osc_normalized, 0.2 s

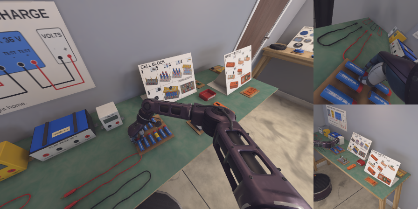R 363 151 27, -10 -7 -99, -64 77 1, 8, tips 13 23 104, 13 51 105, 5 37 61, -9 34 54, -18 33 49. Base. Camera 132 14 527, 70 12 -70, 17 -99 0

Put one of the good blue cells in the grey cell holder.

[-0.022, -0.021, 0.073, 0.025, -0.024, 0.000, 0.90, 0.000, 0.000, 0.000, -0.001, 0.004, 0.007, 0.000, 0.000, 0.000, 0.000, 0.000, 0.000, 0.000, 0.006, -0.001, 0.000, 0.000, 0.000]
